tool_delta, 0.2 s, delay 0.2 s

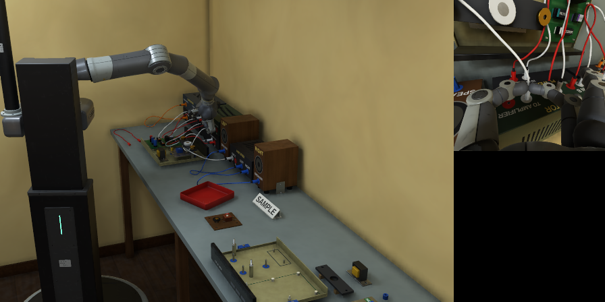R -99 937 2747, -4 90 42, -40 -41 82, 0, tips 0 -14 158, 30 104 171, 0 8 160, -30 104 171. Base. Camera 1860, 0 36 93, 100 0 0

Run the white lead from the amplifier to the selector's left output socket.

R498500502500500500500t500505498i500500500m500495497r500500500 B500500499
